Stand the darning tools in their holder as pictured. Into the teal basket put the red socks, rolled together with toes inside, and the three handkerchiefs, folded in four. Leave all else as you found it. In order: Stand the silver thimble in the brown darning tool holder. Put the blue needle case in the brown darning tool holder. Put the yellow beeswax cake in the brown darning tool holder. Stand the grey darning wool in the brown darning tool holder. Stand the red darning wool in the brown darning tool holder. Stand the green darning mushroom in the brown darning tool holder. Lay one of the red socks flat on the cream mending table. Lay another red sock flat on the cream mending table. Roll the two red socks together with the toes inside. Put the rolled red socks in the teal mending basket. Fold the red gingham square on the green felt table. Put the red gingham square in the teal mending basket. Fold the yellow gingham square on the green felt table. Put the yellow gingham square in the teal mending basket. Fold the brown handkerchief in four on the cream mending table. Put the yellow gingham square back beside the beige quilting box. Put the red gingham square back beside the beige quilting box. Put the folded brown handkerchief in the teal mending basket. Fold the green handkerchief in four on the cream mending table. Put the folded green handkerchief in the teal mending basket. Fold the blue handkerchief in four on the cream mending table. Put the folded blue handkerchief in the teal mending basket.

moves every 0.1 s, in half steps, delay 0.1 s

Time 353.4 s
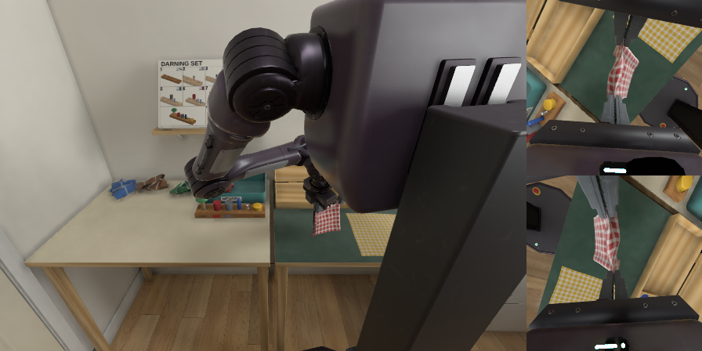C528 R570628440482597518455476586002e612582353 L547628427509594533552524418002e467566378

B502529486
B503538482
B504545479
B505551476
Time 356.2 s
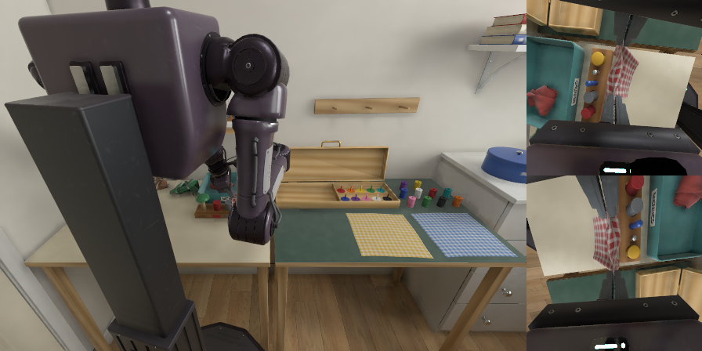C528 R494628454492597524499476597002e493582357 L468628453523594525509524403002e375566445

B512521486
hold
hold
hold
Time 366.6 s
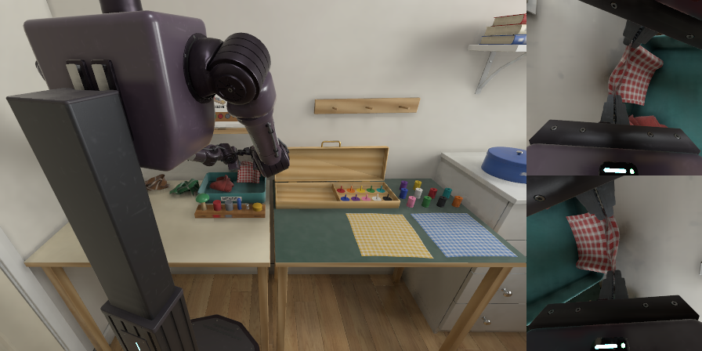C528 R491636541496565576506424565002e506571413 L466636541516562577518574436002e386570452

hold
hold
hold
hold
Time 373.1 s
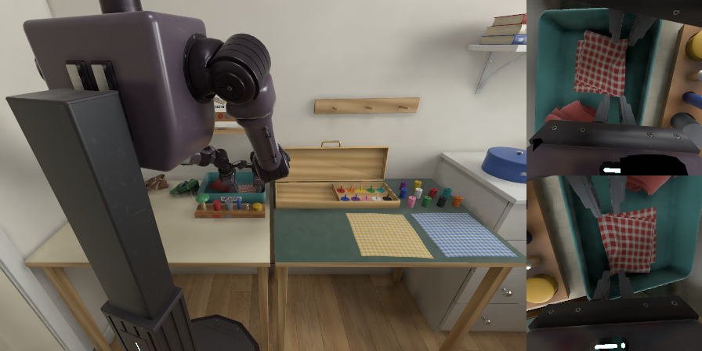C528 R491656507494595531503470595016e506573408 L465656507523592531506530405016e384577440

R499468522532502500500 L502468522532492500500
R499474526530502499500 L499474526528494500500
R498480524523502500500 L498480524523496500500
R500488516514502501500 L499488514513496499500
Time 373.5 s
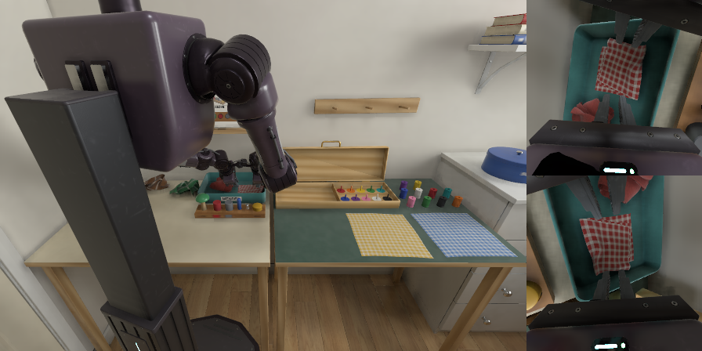C528 R491650512495586551504449586016e510576400 L465650513521583551511550414016e378576442

L500494504504498500500
hold
hold
hold
hold
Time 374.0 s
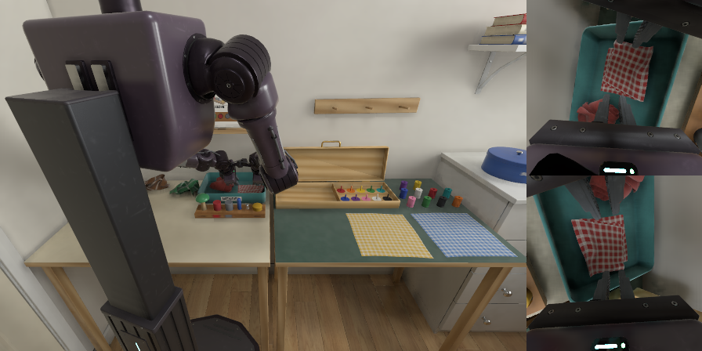C528 R491649514495584555505446584016e511576399 L465649514521581554512553416016e378575443

R499498498
R499496498e498508504 L499498498e500508500
Re500518500 Le497518502
Re502526499 Le494526501
Re503530498 Le494530501
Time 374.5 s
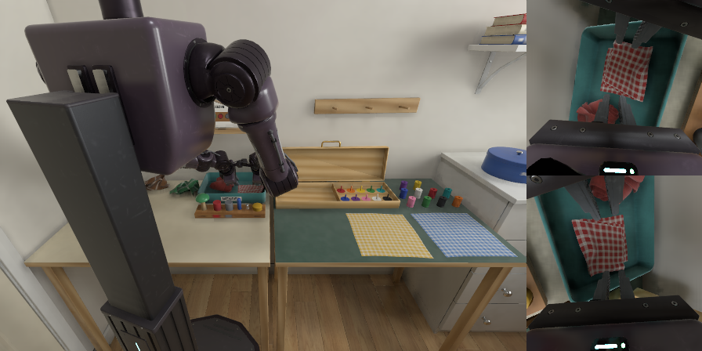C528 R491649514495584555505446584016e511578398 L465649514521581554512553416016e377577443

Re504534500 Le492534502
Re503536501 Le494534501
Re501534502 Le494534501
R499498498e499530503 Le497530502
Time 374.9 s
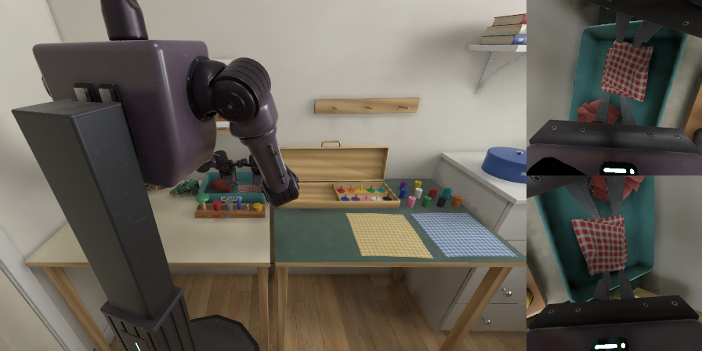C528 R491649514495584555505446584016e512586397 L465649514521581554512553416016e375584443

Re499524503 L499500498e498524501
R499500498 Le501516502
hold
hold
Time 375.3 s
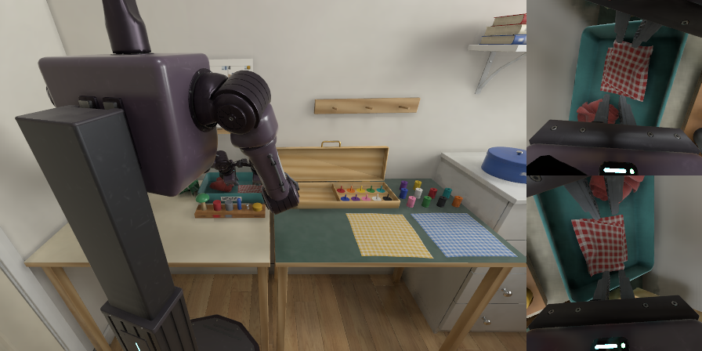C528 R491649514495584555505446584016e512591396 L465649514521581554512553416016e374589443

hold
hold
R499512510489498497484 L507512517493502500484
R501526521479498496500 L515524533487504501500
R502532527476498495500 L517530541484504500500
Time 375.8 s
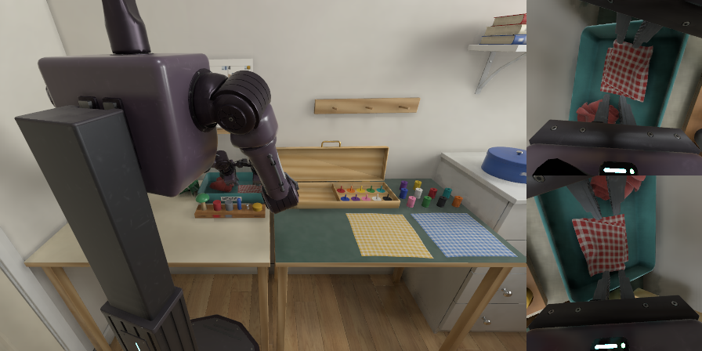C528 R491650514495585552504448585016e511591399 L466650515521582553512551415016e376590443

R501534525476500495500 L517530541484504500500
R500530523475500494500 L515528537484504500500
R498526520476498495500 L515526533486504499500
R499526510486498496500 L508528518492502498500
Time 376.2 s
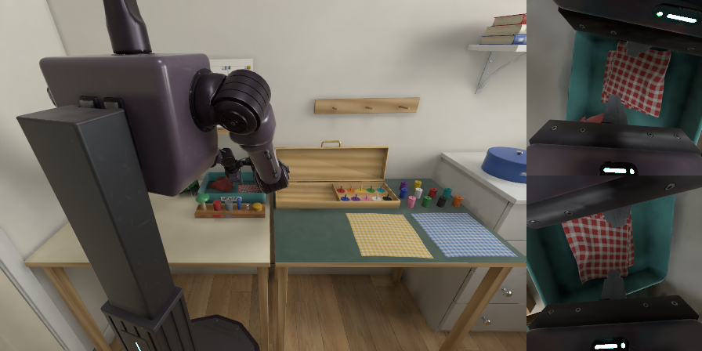C528 R492658521498594535502465594000e505584415 L470657525522588541509540409000e389588447

R500526500 L502528503
R501520495 L499522494500500500500
R500510496 L500512496
R500506496
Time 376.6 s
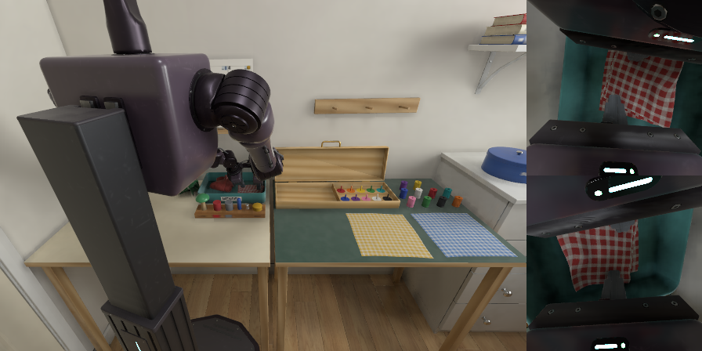C528 R491664522499596529501471596000e502579423 L471663527523590537508536407000e394586449

hold
hold
hold
R497500499 L497500499
R497500502498498501500 L495500499500498500500
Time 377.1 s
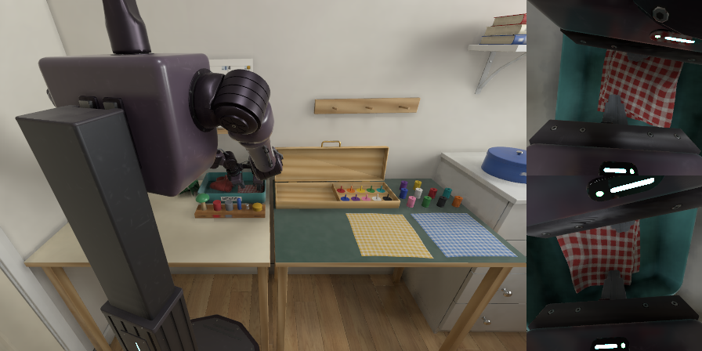C528 R491665522499596530501470596000e502579423 L471664527523590537508537407000e394586449

R494500506498494501500 L491498501500494500500
R492498510500494500500 L489500502500492500500
R491498512502494499500 L489500502500494500500
R492498510500494500500 L488498500500494500500
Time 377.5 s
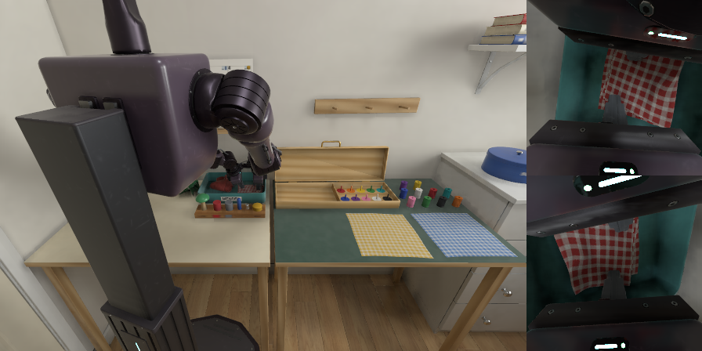C528 R491665524498596529498471596000e500577426 L470664528522590538512537408000e394586449

R491500505500494500500 L490500499500494500500
R493498504 L493498500500496500500
R497492499501498502500 L496492498
R498486497501498502500 L499486498
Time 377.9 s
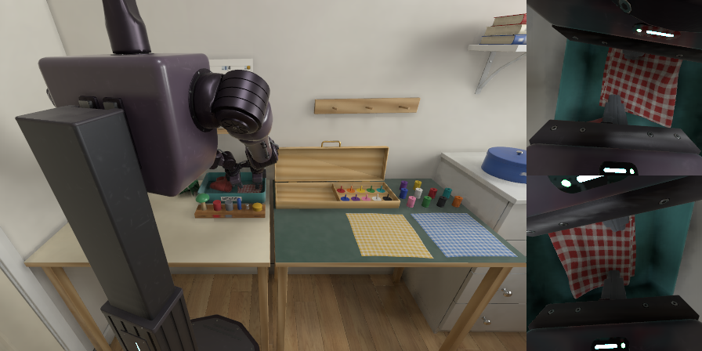C528 R489665526497596529494471596000e498573430 L468664528520590539515536408000e393587448

R500480496 L502480499
R500476493 L499478494
R503476477507504500500 L496478477504502500500
R504476463514506504500 L492478458507504500500
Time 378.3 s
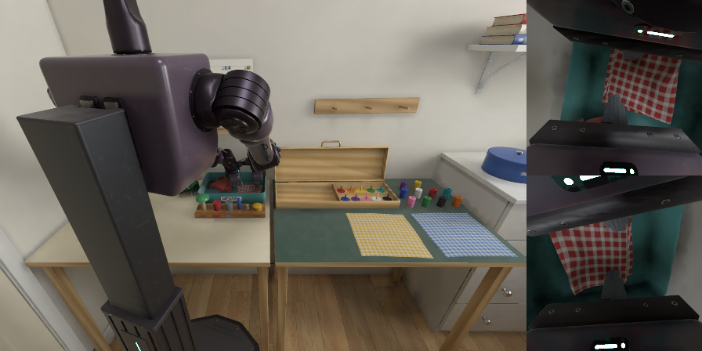C528 R489662526496596529494471595000e500575428 L468661528520590539515536408000e392587448

R506476450515508505500 L491478450507504500500
R507474452516508507500 L491476450507504500500
R506478455516506507500 L492480451507506500500
R504480460515506505500 L492482456507506500500
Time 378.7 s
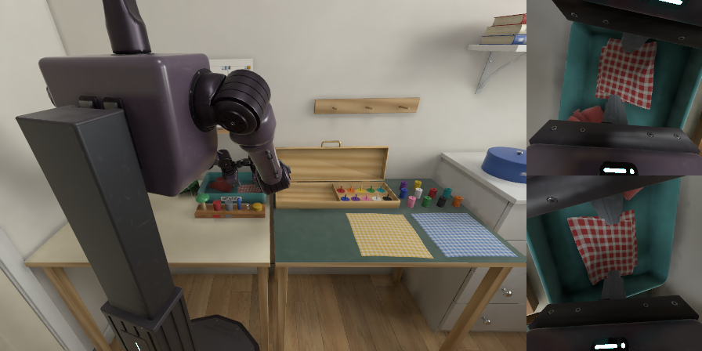C528 R490656517495592539500461592000e508587410 L466656518521588543513541410000e382591442

R502486476 L495488473
R499494491503502501500 L497496490
hold
hold
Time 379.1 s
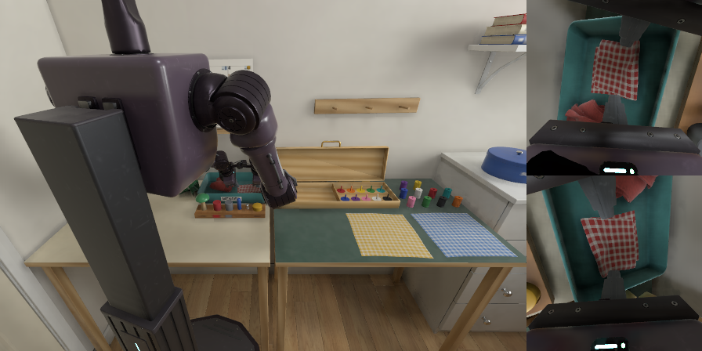C528 R491653512494589546504455589000e511590401 L465653512522586545510544411000e377591440

R497508506488500495500 L509506495489502504500
R493518511477498493500 L517514490479506508500
R494524506474498495500 L514522489474506506500
R499526494473500497500 L504526491473506502500
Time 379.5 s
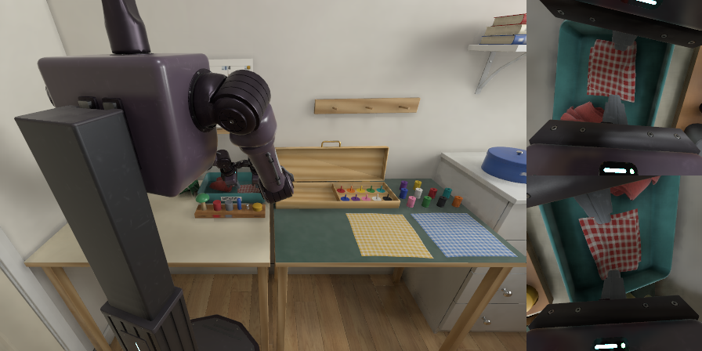C528 R490656514497593538502462593000e508588407 L467655511521590538507537407000e382592440

R498526485477500500500 L500526488477506500500
R498522480479498501500 L500524484481504500500
R498518480484498500500 L500520484487502501500
R499514487491500501500 L498516489491502501500
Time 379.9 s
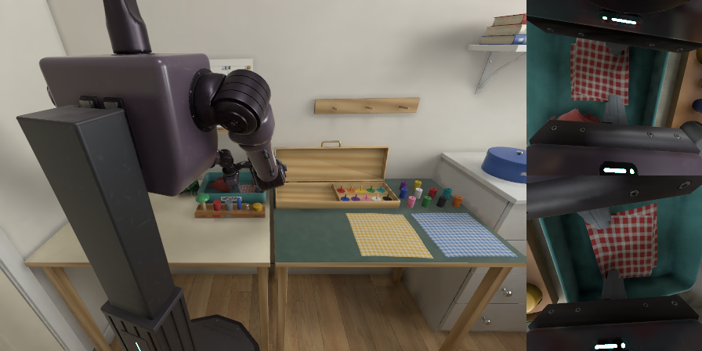C528 R490662512497598520501480598000e504584416 L468662509521596520503520402000e391592439

R500512488496500500500 L500510496
R500508493 L499508498497500499500
hold
hold
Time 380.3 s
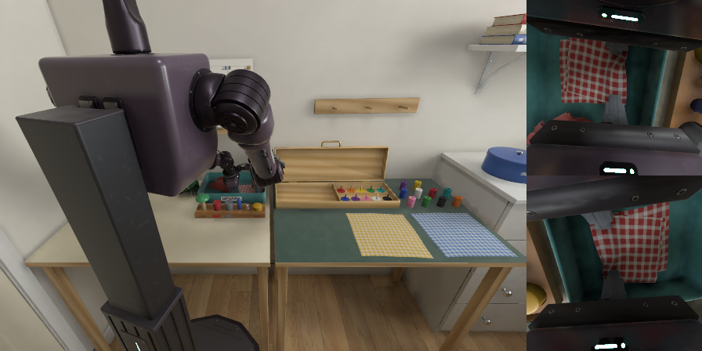C528 R490665510497599516501484599000e503583418 L468665508521597516502515401000e393591440

hold
R502484499509502499500 L500482500510498501500
R502468499518502499500 L498464501519496500500
R501460497523500500500 L496458500522496498500
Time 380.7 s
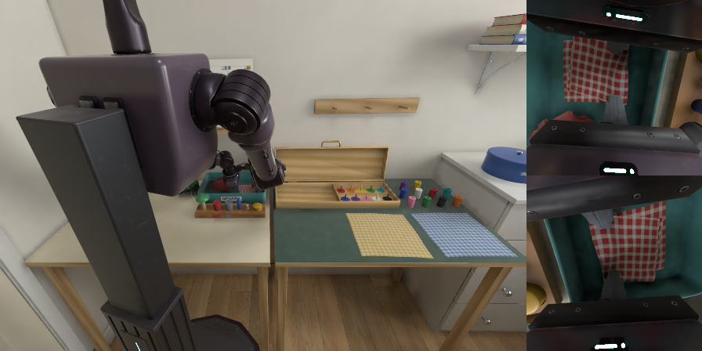C528 R490663510497598520502480598000e503584416 L468662509520596520503520402000e392591439

R501460497525500504500 L493462504524494497500
R502464499526502505500 L491466508527494498500
R502466503528502504500e519516454 L489468509527494498500
R502466508527502503500 L491468512526494496500
